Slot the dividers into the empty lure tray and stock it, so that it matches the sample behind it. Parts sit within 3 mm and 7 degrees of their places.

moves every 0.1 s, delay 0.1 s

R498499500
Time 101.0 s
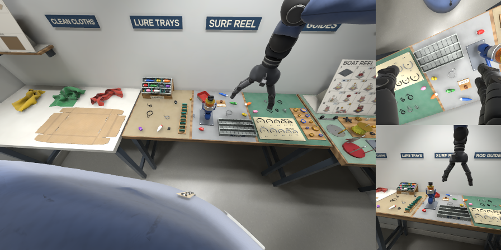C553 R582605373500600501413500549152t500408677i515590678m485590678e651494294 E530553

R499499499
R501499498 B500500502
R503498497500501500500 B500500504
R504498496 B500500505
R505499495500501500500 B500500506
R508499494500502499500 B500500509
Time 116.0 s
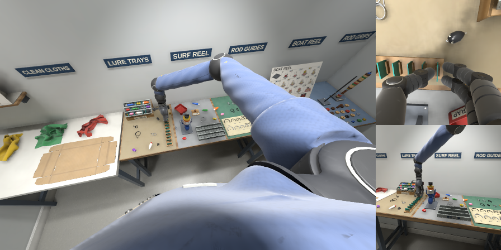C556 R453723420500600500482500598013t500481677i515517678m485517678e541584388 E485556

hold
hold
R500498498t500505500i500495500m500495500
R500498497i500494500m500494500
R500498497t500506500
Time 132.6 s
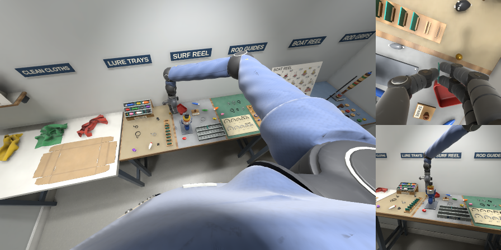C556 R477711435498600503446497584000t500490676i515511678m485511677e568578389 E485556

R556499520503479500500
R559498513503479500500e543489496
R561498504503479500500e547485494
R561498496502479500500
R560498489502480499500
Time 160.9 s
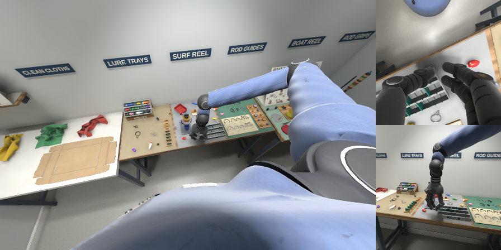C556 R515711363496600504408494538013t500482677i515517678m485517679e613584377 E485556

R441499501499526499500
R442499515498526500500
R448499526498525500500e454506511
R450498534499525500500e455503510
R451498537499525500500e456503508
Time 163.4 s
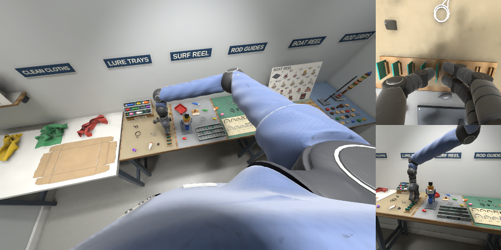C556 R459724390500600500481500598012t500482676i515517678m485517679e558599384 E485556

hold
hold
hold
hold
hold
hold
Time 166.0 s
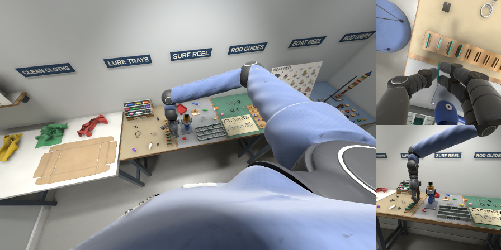C556 R481711370498600503450496586000t500489676i515511678m485509678e582591385 E485556

R546500457502479500500e542498491
R547500458501479499500
R550499462501479499500
R554499475502479499500
R558500489502479499500e564488477
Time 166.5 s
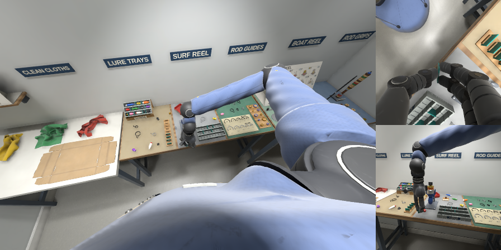C556 R509710350497600507420493559000t500489676i515511678m485509678e607589378 E485556

R558499509502480499500e567481473
R554499525502480499500e566478470
R549499537502479499500e560478469
R545499541502479499500e551478471
R544499543503479499500e544479472
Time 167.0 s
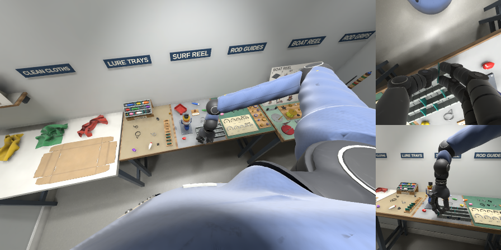C556 R537711364495599509403493524000t500489676i515511678m485509678e638579363 E485556

R544499543503479499500e540481472
R542499540503480499500e532484475
R539500537503482499500
R532502531503485499500
R526504526503487499500
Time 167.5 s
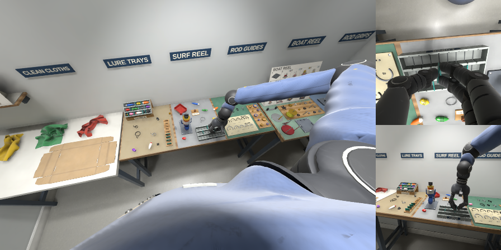C556 R559712386493599512401494489000t500489676i515511678m485509678e654571351 E485556

R518508517502491499500
R510510510502495499500
R504507504
R501503500500499500500
hold
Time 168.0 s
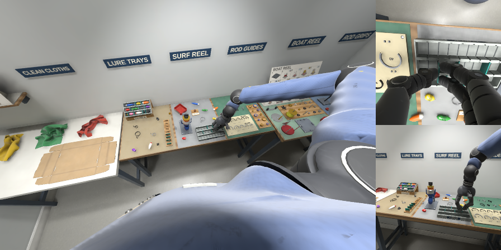C556 R565716392493599513402496479000t500489676i515510678m485509678e656571349 E485556

hold
hold
hold
hold
R499500499501498500500
R499501500500496501500
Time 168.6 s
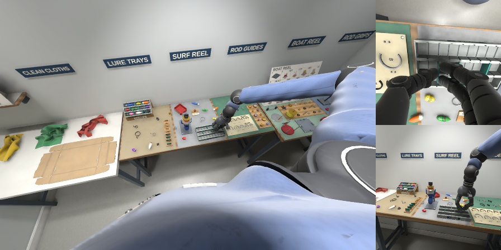C556 R565716392493599513403496478000t500489676i515510678m485509678e656571349 E485556

R499501499500497501500
R499500499
R500501499
R500502499
R499502498
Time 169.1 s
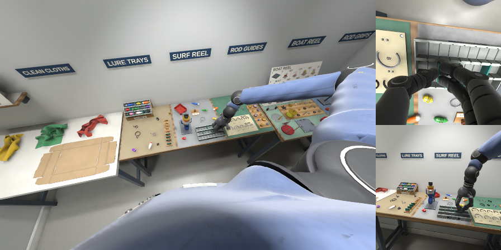C556 R565718392491599513403495475000t500489676i515510678m485509678e656572349 E485556

R499501497
R500501498499500499500e497498504
R500501500497500499500
R498501502494500499500
R498501501492500499500
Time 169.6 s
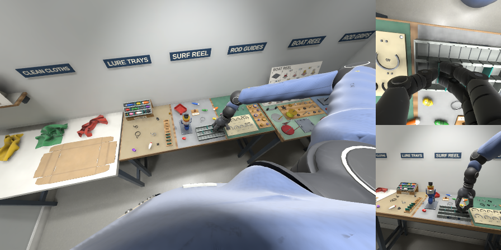C556 R565719392492599508403495475000t500489676i515511678m485509678e653572352 E485556

R499499501
R499498500498500499500
hold
hold
R499499499t500507497i500495498m500496499
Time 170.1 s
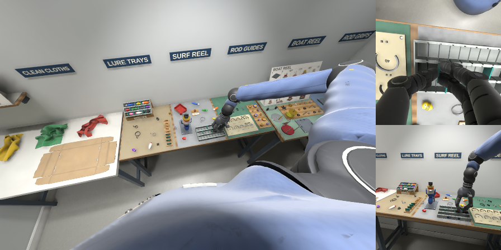C556 R565720392493600503403494476000t500489676i515510678m485509678e651572354 E485556

Rt500502499i500498499m500498499
Rt500499500i500501500m500501500
Rt500498500i500502500m500502500
Rt500497500i500504500m500503500
R499497498t500496500i500505500m500504500
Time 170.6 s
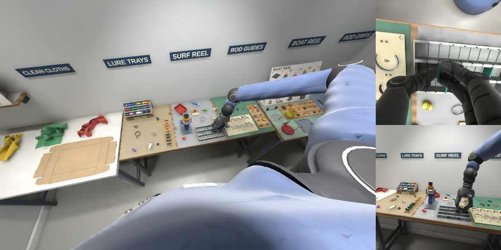C556 R565720392494600503403494476002t500487676i515513678m485512678e651572354 E485556

R497487496t500495500m500505500
R493476491500502500500t500496500
R482476477500510500500
R470484463499518500500e494502505
R461492455499522500500t500499500e485508512
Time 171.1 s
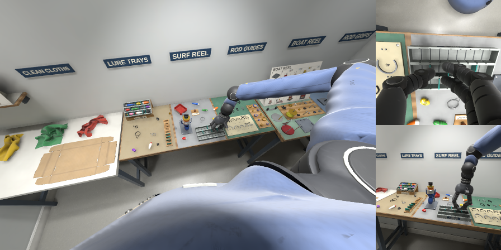C556 R557711383493600504401494490012t500482676i515517678m485516678e651571354 E485556

R455496454499523500500
R450499458498524500500
R444499465498525500500e456521529
R439499475499525499500e445519535
R436498483499525500500e441518533
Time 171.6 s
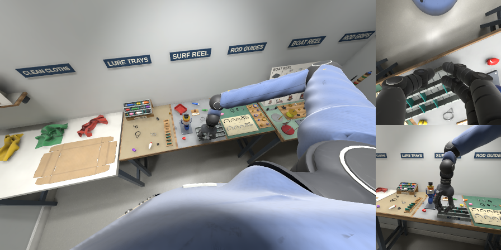C556 R529711363495600505407494535012t500481676i515517678m485517678e630580368 E485556

R435498489498525500500
R436499493498524499500
R434498499498525499500e433516523
R435498506499525500500e436510519
R436498515499525500500
